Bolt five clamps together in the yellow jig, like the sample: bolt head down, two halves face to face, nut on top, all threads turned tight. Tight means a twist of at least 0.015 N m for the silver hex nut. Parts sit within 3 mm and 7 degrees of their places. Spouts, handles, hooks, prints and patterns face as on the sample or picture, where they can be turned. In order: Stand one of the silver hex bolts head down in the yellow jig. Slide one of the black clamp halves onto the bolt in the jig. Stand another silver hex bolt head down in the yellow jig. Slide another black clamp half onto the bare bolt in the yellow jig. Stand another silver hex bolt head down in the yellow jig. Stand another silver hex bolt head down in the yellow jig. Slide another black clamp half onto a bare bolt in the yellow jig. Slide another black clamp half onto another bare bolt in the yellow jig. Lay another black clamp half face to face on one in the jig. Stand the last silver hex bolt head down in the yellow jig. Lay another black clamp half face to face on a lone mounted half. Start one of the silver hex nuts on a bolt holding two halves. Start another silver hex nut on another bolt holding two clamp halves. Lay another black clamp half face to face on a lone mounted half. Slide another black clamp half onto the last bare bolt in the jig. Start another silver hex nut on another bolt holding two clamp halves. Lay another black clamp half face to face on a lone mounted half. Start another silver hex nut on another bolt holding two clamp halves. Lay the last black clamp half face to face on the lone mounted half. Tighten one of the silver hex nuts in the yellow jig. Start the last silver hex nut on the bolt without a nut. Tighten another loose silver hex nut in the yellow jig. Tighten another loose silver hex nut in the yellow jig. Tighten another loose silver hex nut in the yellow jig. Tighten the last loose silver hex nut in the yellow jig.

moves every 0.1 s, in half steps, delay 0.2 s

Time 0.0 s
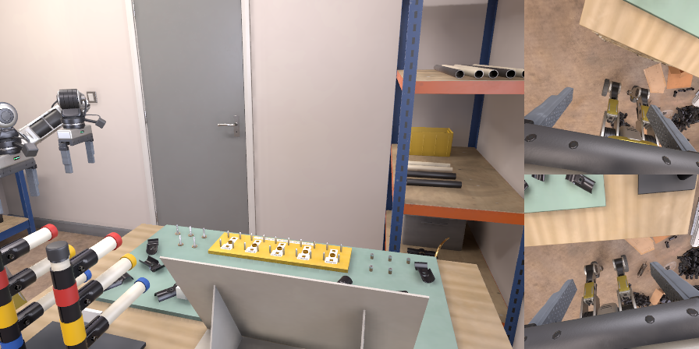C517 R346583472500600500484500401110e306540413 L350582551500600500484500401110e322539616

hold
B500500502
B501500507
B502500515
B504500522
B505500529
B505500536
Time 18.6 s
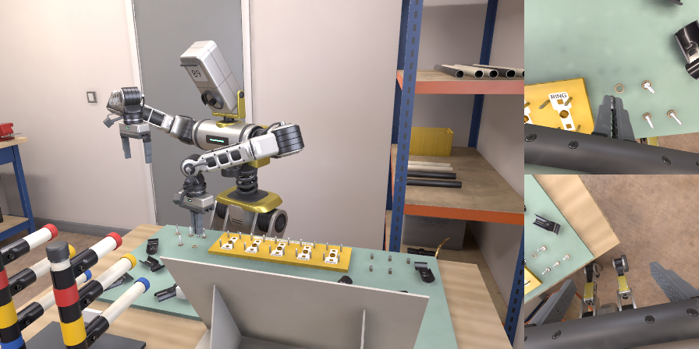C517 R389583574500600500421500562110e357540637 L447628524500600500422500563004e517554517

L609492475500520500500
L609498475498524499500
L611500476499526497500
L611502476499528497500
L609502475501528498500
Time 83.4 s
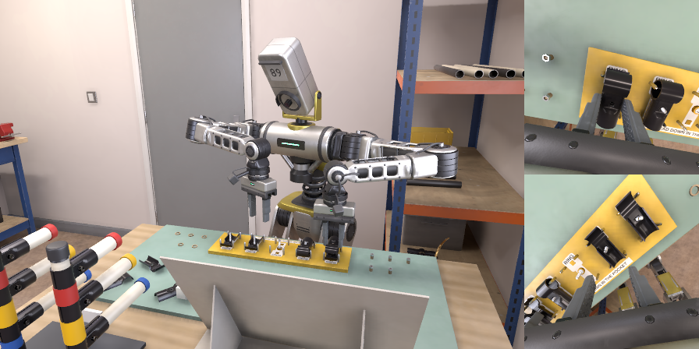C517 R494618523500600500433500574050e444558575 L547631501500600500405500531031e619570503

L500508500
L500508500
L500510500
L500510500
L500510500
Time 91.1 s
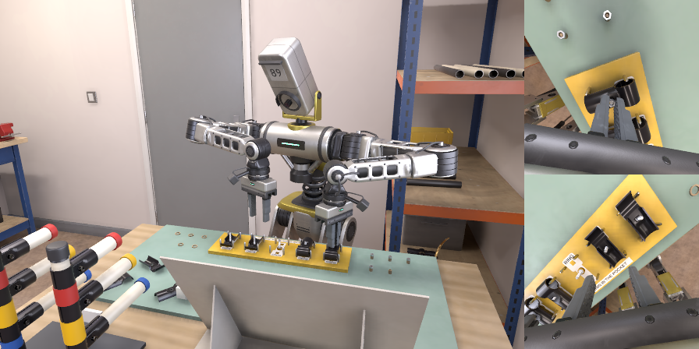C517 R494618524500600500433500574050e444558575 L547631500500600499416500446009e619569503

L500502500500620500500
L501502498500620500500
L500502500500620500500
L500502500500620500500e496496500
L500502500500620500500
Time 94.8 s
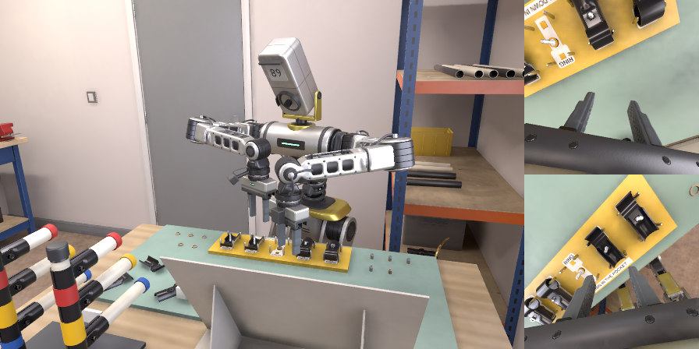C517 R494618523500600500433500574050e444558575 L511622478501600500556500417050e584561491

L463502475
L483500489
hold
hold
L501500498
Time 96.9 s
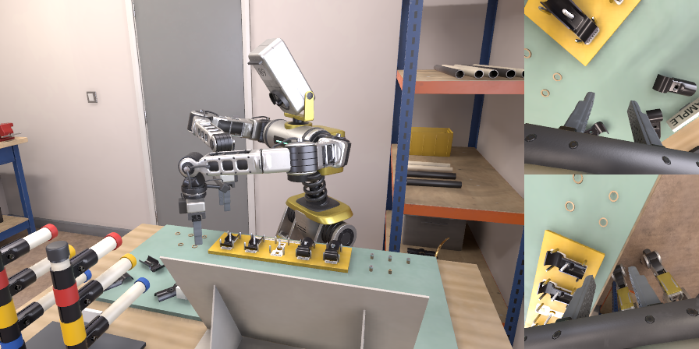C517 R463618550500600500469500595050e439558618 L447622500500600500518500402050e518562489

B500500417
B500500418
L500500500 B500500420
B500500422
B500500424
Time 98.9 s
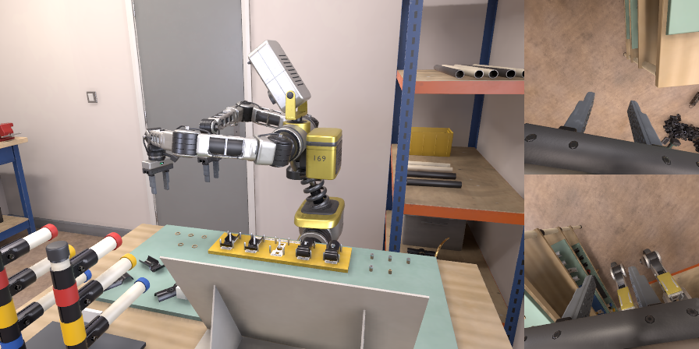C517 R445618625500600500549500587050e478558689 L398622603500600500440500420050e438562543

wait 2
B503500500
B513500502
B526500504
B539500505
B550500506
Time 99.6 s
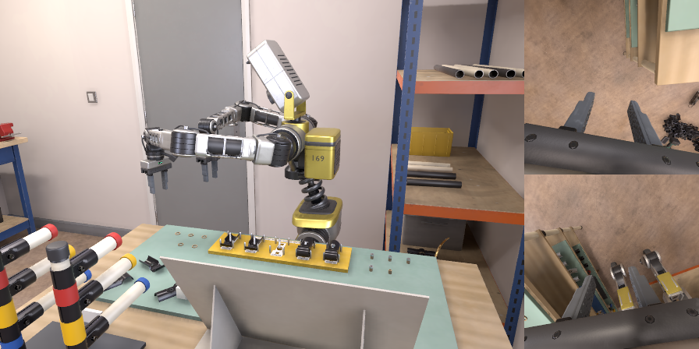C517 R442618626500600500549500587050e476558690 L395622603500600500441500420050e436562544

B557501508
B561501509
B561500509
B559500508
B553500507
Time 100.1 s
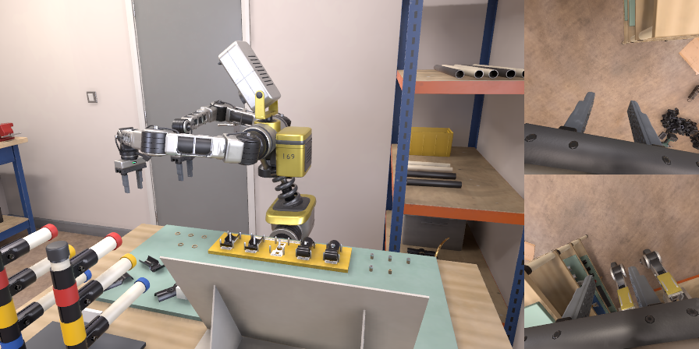C517 R414618632500600500546500589050e448558696 L367622609500600500443500418050e412562550

B544501506
B532500504
B519500503
hold
B500500503
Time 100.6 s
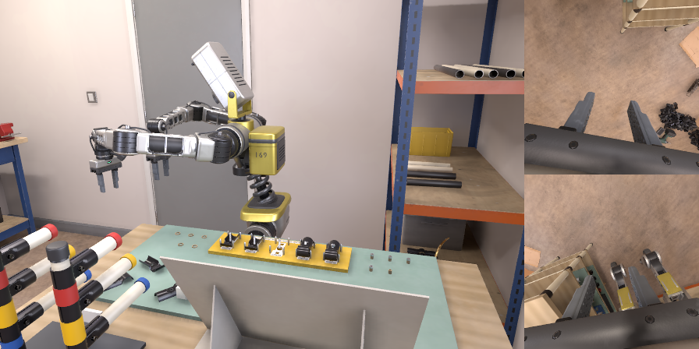C517 R390619637500600500544500590050e421558703 L344623613500600500445500417050e389562555

B498500508
B499500515
B500500520
L499500497 B501500525
B501500530
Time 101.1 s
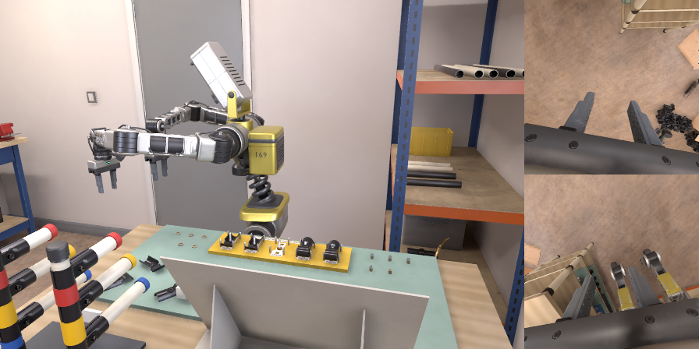C517 R390618634500600500541500591050e418558701 L344622608500600500447500415050e389562553

B501500536
B500500541
R501500498 L501500498 B500500545
B500500550
B500500554
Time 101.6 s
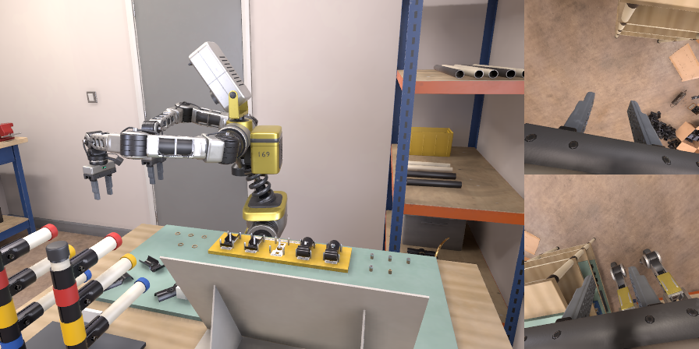C517 R389618622500600500529500596050e409558693 L347622589500600500459500409050e399562542

B500500558
B500500562
B500500566
B500500570
R501500498 B500500573
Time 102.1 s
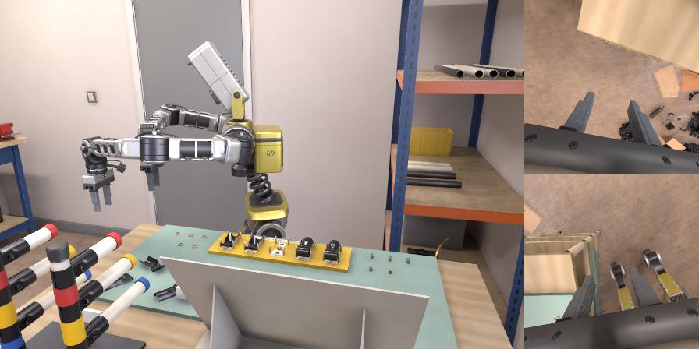C517 R392618601500600500508500600050e396558675 L359622560500600500480500402050e418562525

B500500575
B500500577
B500500580
L503500499 B500500582
B500500583
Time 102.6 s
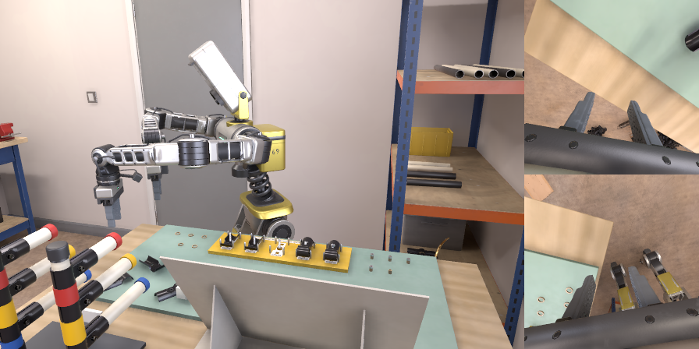C517 R403618575500600500479500598050e386558648 L382622527500600500508500400050e449562511

B500500584
B500500585
B500500586
B500500586
B500500585
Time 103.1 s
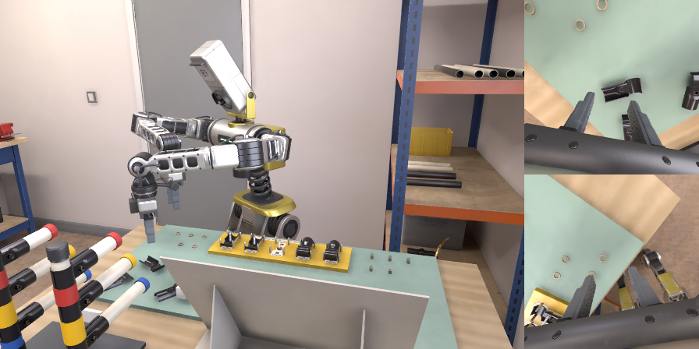C517 R424618552500600500449500586050e384558616 L419622499500600500539500408050e487562505

B500500584
B500500584
B500500583
B500500581
B500500578
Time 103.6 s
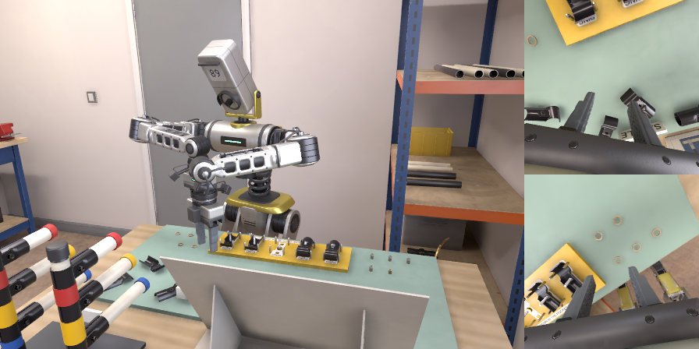C517 R451618536500600500424500566050e393558584 L463622485500600500567500426050e526562512

B500500576
L498500499 B500500574
B500500571
B500500567
B500500563
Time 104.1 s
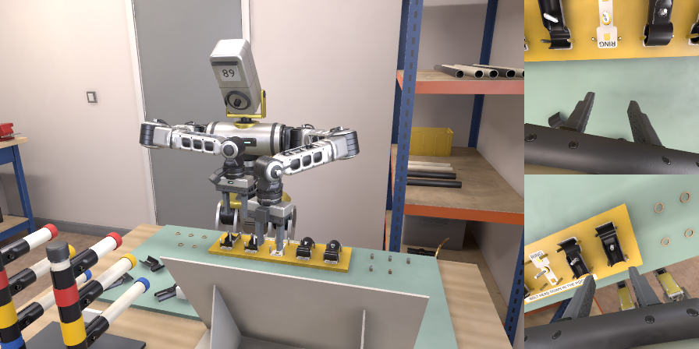C517 R478618530500600500409500541050e409558559 L505622484500600500585500448050e558562528

B500500560
R498500499 B500500556
B500500552
B500500547
B500500542
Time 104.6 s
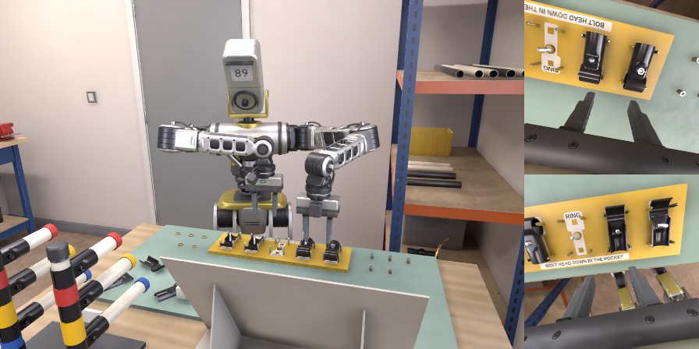C517 R500618530500600500402500519050e427558542 L537622492500600500595500469050e578562548

L498500499 B500500537
B500500532
B500500527
B500500522
B500500517
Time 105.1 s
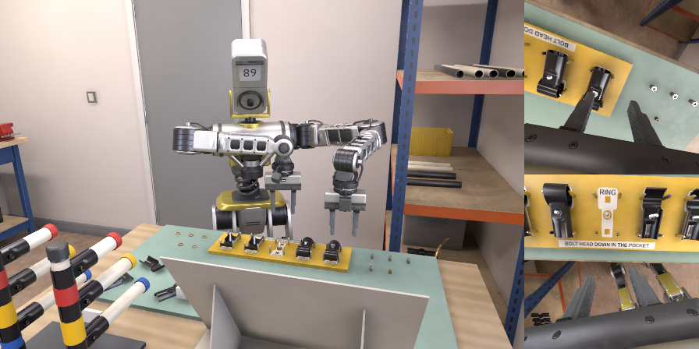C517 R514618534500600500400500504050e441558534 L555622501500600500599500483050e589562563

R498500499 L498500499 B500500511
B500500505
hold
hold
R490500490500500500497 L508500498500486500472
R477502479500502500497 L515500497500468500500
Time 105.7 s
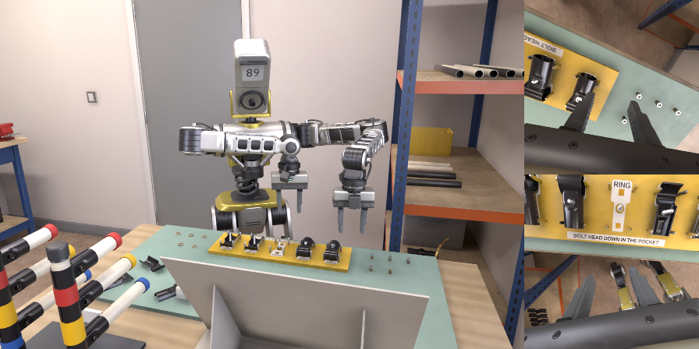C517 R518618535500600500400500500050e446558532 L561622504500600500599500488050e592562569

R460504465500504500500 L519500494500442500500
R449504456500506500500 L520500493500418500500
R444504452500510500500 L520500493500404500500e499490502
R445504450500512500500 L522500494500400500500
R445504450500514500500 L521500495500398500500
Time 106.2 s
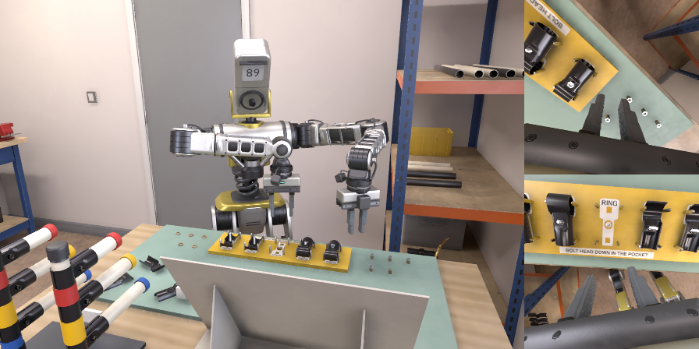C517 R510619528500600500400500503047e438559531 L564622503500600500596500529022e593563569

R445504450500516500500 L521502495500398500500
R445506450500518500500 L520500493500398500500e498494499
R444506452499520502500 L520500493500398500500e496490498
R444504452499522502500 L520500493500398500500e496492498
R445504450500524500500 L521502495500398500500
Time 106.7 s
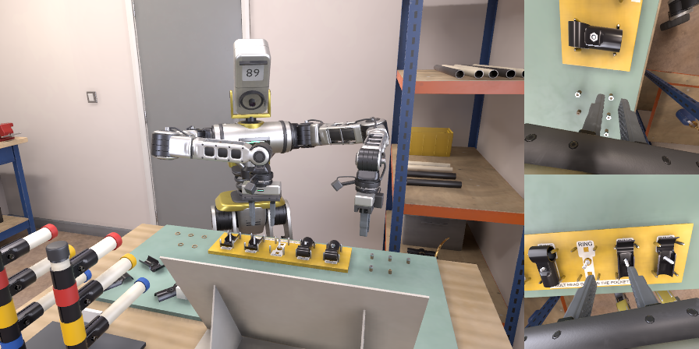C517 R495620514500600500401500517047e425560531 L570623502500600500532500595022e593561570

R445506450500528500500 L521502495500398500500
R444506452500530500500 L522504494500398500500
R444506452500532500500 L520504493500398500500e496496498
R444506449500532500500 L519504494500398500500e496494498
R445506450500530500500 L519504494500398500500e496496498
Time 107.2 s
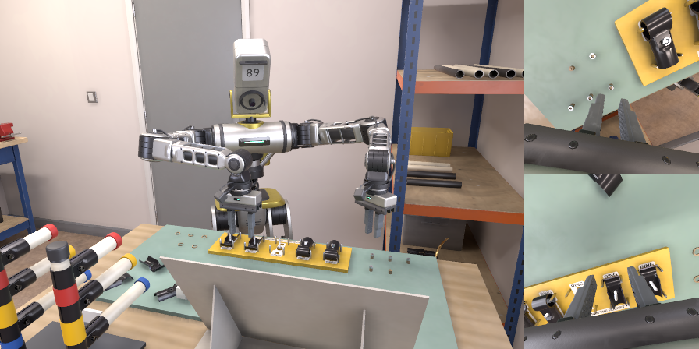C517 R480622501500600500408500540047e415562532 L576623500500600500441500581022e593561570

R445506450499530502500 L521506495500398500500e498500499
R444508452499528502500 L519508494500398500500e497502496
R444508452500524500500 L519510494500398500500e496500495
R445508450500520500500 L517512493500398500500e494500494
R445508450500520500500 L517512493500398500500
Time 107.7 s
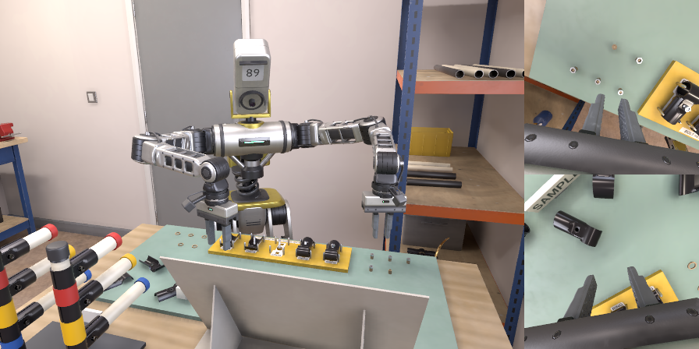C517 R464624487500600500424500565047e410564534 L581625498500600500400500498022e592560569

R446508452500518500500 L516514495500400500500
R446510452497516501500 L515514497500400500500
R445512450497512501500 L513516498500398500500e496500495
R445514450500510500500 L511518497500398500500e495500497
R447516451500508500500 L506520497500408500500e496506495
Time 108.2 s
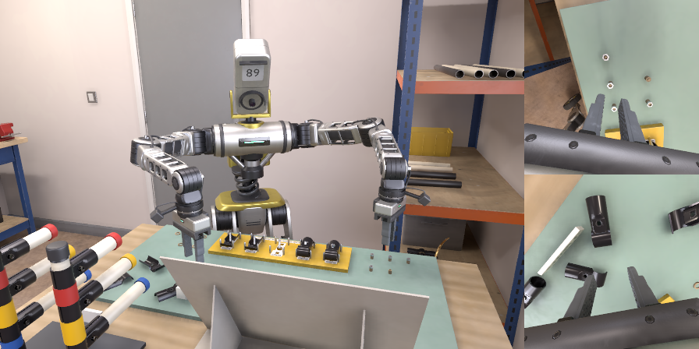C517 R449626474500600500437500577047e409566534 L586628497500600500444500417022e591561568

R451518455500506500500 L505522498500422500500e496506495
R464520467 L503520499500448500500
R478522481499502502500 L501516498500474500500
R491514491 L500510500
L500502500498498499500
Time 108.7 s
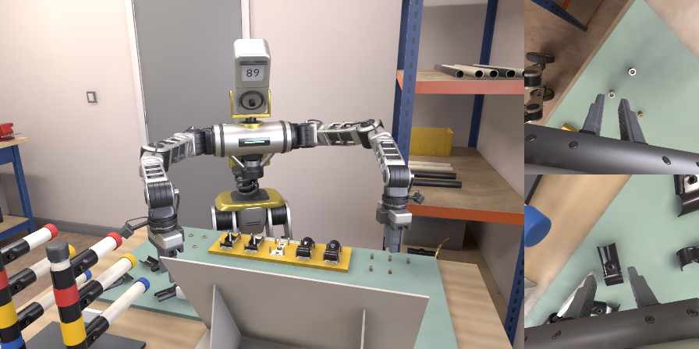C517 R436631462501600501442500581047e417571531 L587633496500600500517500401022e589562567

hold
R500500500
R498502499 L500502500
R498510499 L500506500
R500520500 L502510501
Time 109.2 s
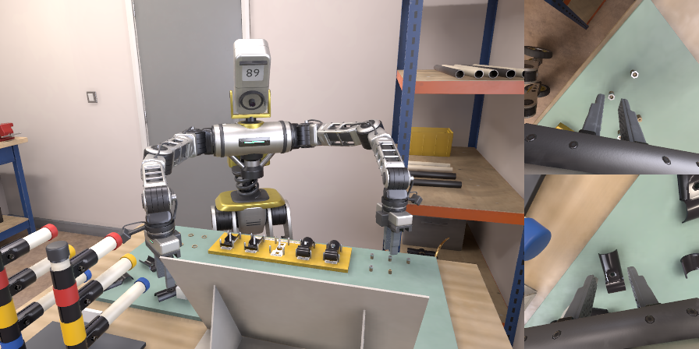C517 R435632461500600500442500582047e418573531 L587635496500600500521500402022e590563567

R501528498 L500514500
R501530498 L500516500
R500528500 L500514500
R498522499 L500510500
R500514500 L500506500
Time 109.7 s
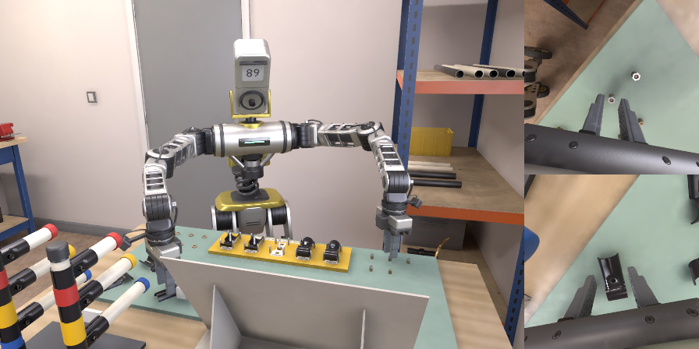C517 R435638461500600500442500582047e419576530 L588638496500600500521500402022e590564566

R500510500 L500506500
hold
R500502500
R500500500500500500460 L500500500500500500478
R500500500500500500460
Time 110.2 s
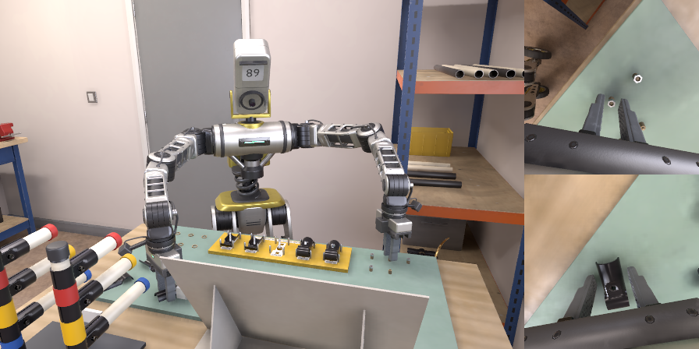C517 R435642460500600500442500582047e420578530 L588640496500600500521500402022e590565566

R500500500500500500464
hold
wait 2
R500486500 L500484500
R501468503500502500500 L495468502
R509446516500514500500 L479452505
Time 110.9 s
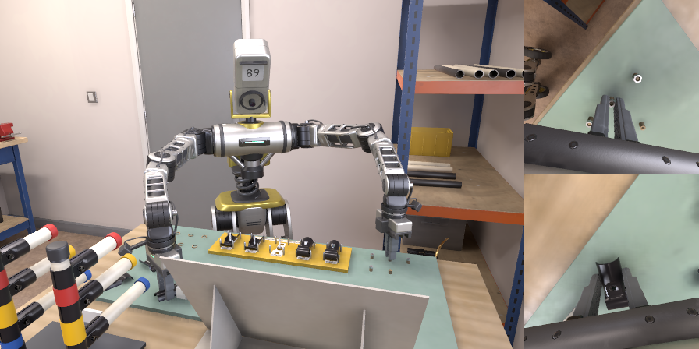C517 R435642460500600500442500582032e420578530 L588640496500600500521500402009e590565566

R519434536500530500500 L462446507
R530444557500552500500 L448456508e494464503
R538464573501570498500e437460525 L438472509502498501500
R545480581501580498500 L432484511502496501500
R549490586501586498500 L430490512
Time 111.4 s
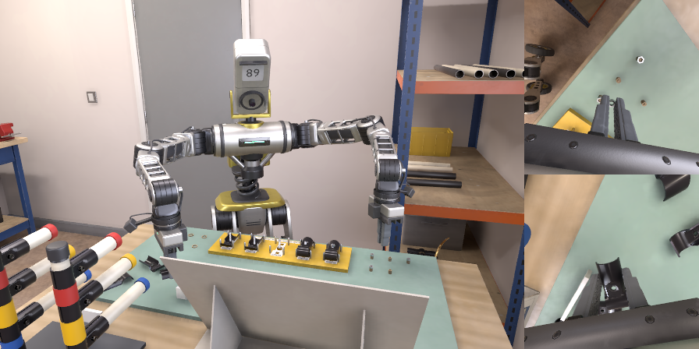C517 R439629468499600500462500592032e409569533 L580628498500600500521499402009e590558568

R550496589501590498500 L428496511499496502500
R550498589501592498500 L426498510499496502500
R551500591503592499500 L425500512500496500500
R551500591503592499500e494480506 L425500512500496500500e472486485
R551500591502594501500 L425500512500496500500e469484486
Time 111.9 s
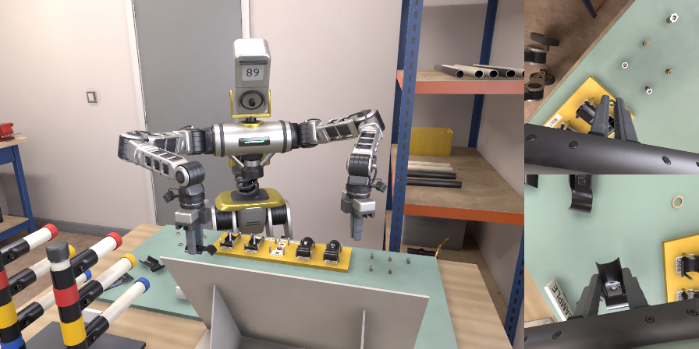C517 R451626491500600499540501592032e398563539 L561626501500600500524500403009e586554566

R551500591500594500500 L425500512500496500500e469488486
R551500591500594500500 L425500512500496500500e467488485
R547504585501594498500 L424500513
R543512576501594498500 L424502513499498502500
R530520553503578499500 L441512509
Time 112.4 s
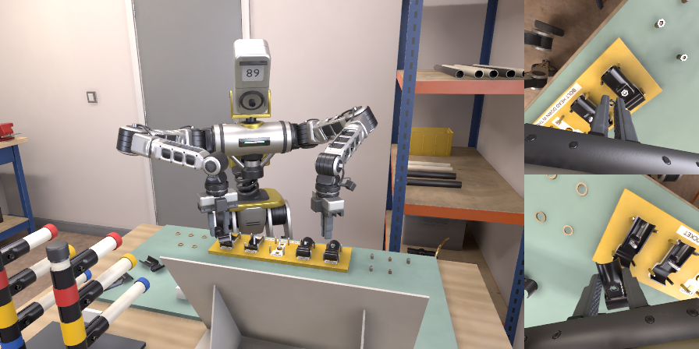C517 R465626516500600499596501529032e398558540 L540626504500600500528500404009e578550562

R513526526502552501500 L466520504
R503522506500528500500 L488516500
R502510501 L498506499
hold
hold
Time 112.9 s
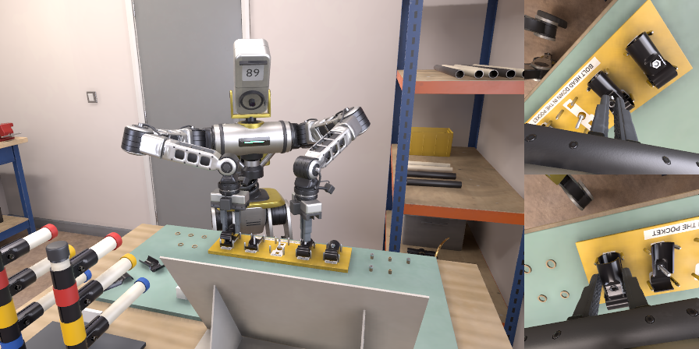C517 R472631527500600500596500470032e403558538 L528629506500600500529500404009e572551559

hold
R500500500500502500500 L502504501
R501502498 L502508501
R501506498 L502510501
R498508499 L500508500
R498508499 L500506500
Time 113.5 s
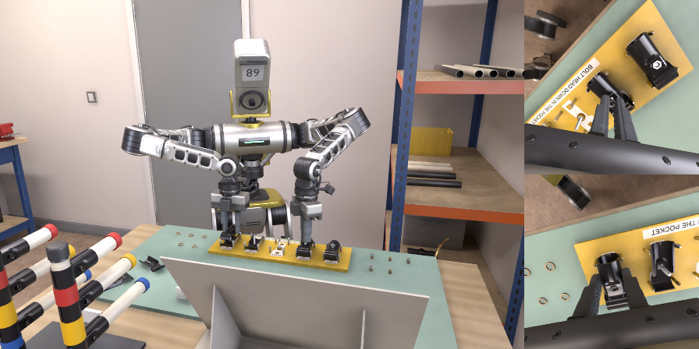C517 R472631527500600500595500469032e403558538 L528630506500600499529500404009e572551559

R500510500 L500504500
R500510500 L500504500
R500510500
R500508500
hold
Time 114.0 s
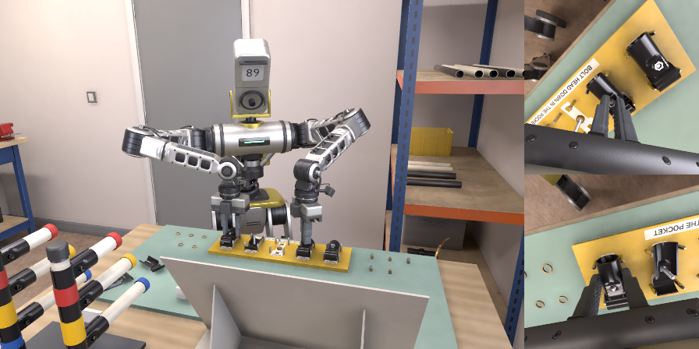C517 R472634527500600500595500469032e403559537 L528631506500600499529500404009e572552558

hold
R500502500500500500512
hold
hold
hold
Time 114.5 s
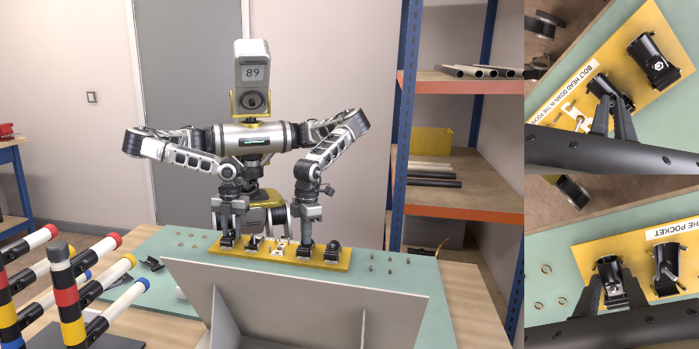C517 R472635527500600500595500469044e403559537 L528631506500600499529499404009e572552558

R501496498 L500504500501514498500
R501482498 L500504500501558498500
R495470497 L500504500500600500500e505512498
R481464489500498500500 L500504500502618501500
R468466483500494500504 L500504500500620500500
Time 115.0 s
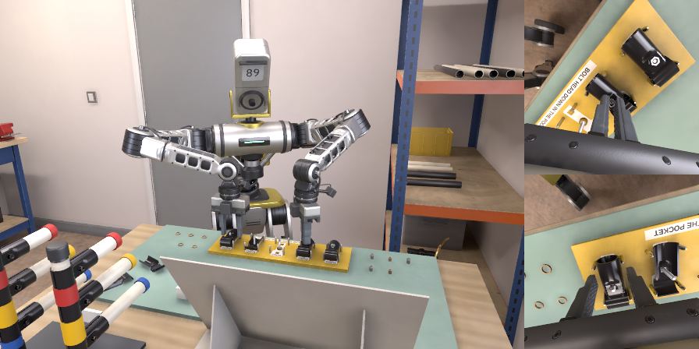C517 R472633527500600500595500469044e403559537 L528631506500600500511500401009e572553558

R457478474500488500500e463492521 L500504500500620500500e507516499
R450490471500484500500e463498523 L500504500500622500500
R446498470502478501500 L500504500501622498500
R447500471500472500500 L500504500501622498500
R447502471500466500500 L500504500500620500500e504510500
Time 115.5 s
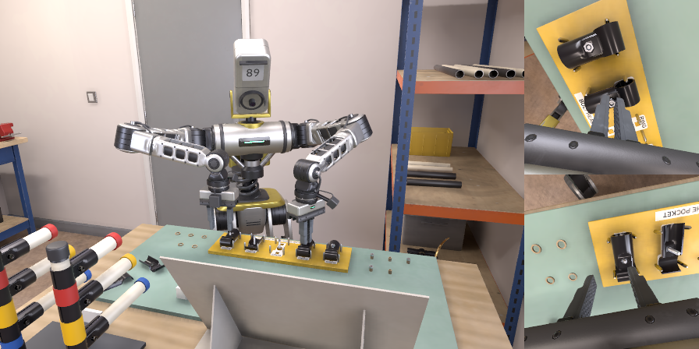C517 R463626522500600500597500477048e395557542 L528631506500600500416499446009e574557558

R447502471500462500500 L500504500500620500500
R447500471500456500500 L500504500500622500500
R448500470500452500500 L500504500500622500500e503510499
R448500470499448502500 L500504500500622500500
R447500471499446502500 L500504500501622498500
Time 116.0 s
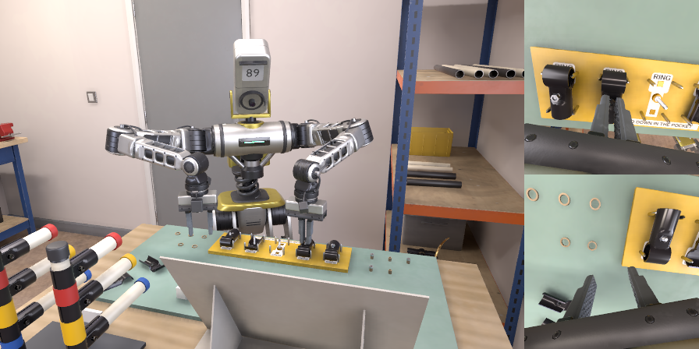C517 R448626514501600500600499510048e385560548 L528631506500600500415500552009e576561558

R448500470500448500500 L500504500500620500500e503512499
R448500470500454500500 L502504501500620500500
R449500472500460500500 L502504501500622500500
R449500472500464500500 L500504500500622500500e504508502
R447502471500470500500e489500512 L500504500500620500500
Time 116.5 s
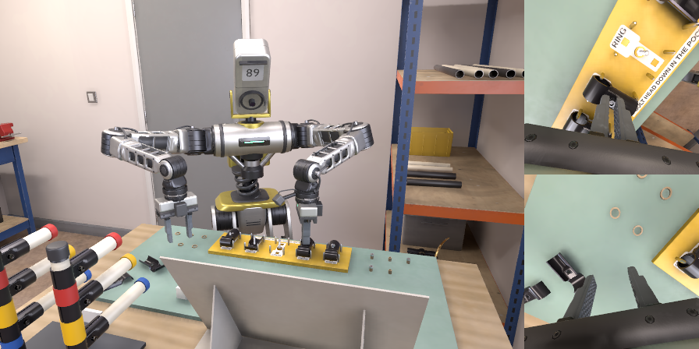C517 R434626506500600500584500554048e379563553 L528631506500600500510500600009e577563558

R448504470499476502500 L500504500498620499500
R450512471499482502500 L500504500500622500500
R456522476500486500500 L502504501500622500500e504506502
R472528485 L500504500500620500500
R488526493 L500504500500606500510
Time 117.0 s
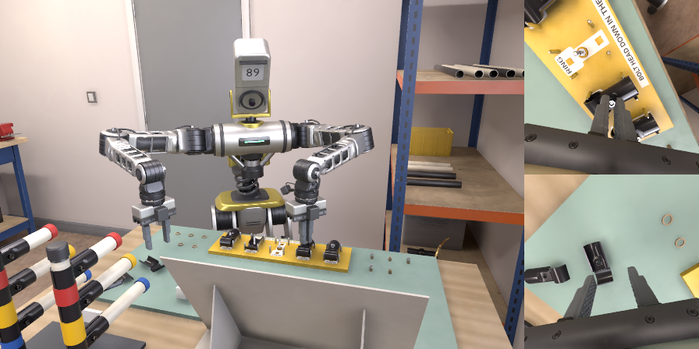C517 R420628499500600500568500574048e377564556 L528631506500600500594500534009e577566558

R497514496 L500504500500562500508
R500504500500498500500 L500502500500522500500
hold
hold
hold
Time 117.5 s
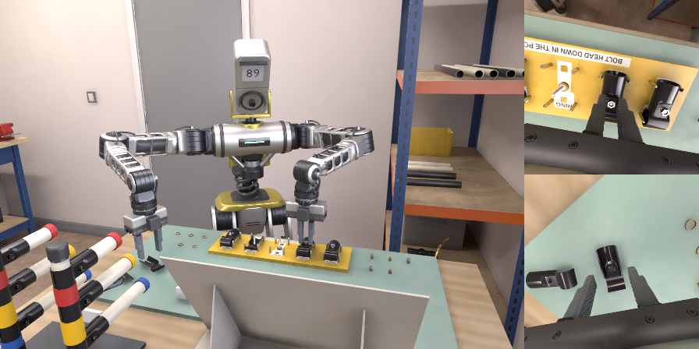C517 R416632496500600500565500576048e376566556 L528631506500600500593500463017e577567558

R501510498
R501520498
R499528497
R499528497
R500524500
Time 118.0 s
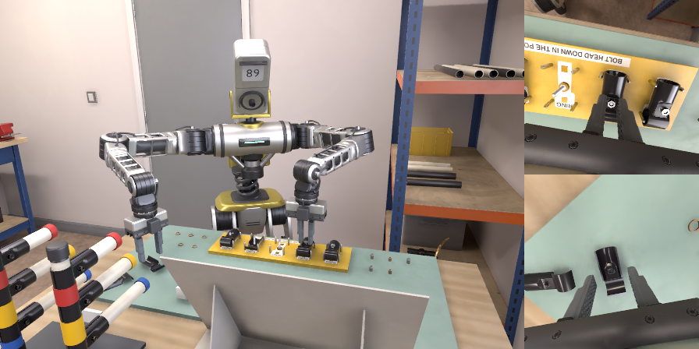C517 R416635496500600500565499576048e377567556 L528631506500600500593500463017e577567558

R500520500
R500514500
R500510500
hold
hold
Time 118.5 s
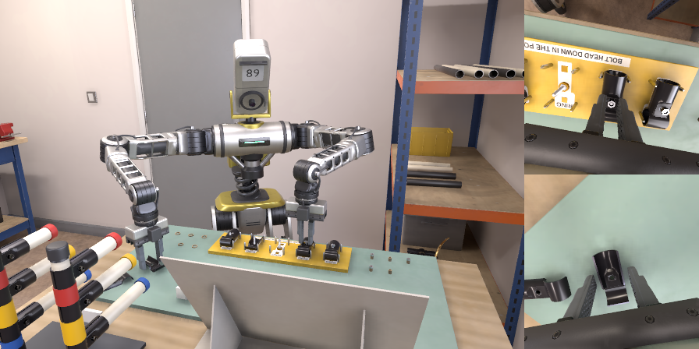C517 R416641496500600500565500576048e377569555 L528631506500600500593500463017e577567558

R500500500500500500460
R500500500500500500460
R500500500500500500460
R500500500499500502490
R500500500500500500490
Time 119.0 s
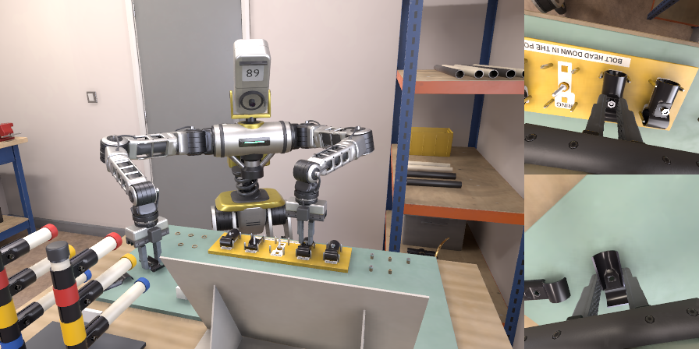C517 R416641496500600500565499576032e377569555 L528631506500600500593500463017e577567558

R500500500500500500490
hold
hold
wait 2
R500486500 L502488501
R502468501 L507474499500496500500
